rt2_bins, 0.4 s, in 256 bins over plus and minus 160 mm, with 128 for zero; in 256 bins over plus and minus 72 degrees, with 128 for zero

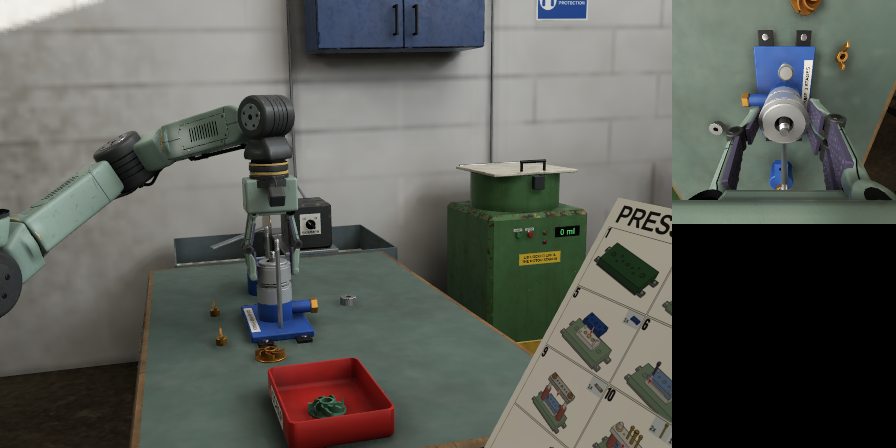R 694 -16 101, 0 0 -100, -100 -4 0, 57. Base. Camera 582 -1113 370, 19 96 -18, 98 -20 -3

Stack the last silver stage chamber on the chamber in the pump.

0 128 128 123 128 128 128 154 128 128 128
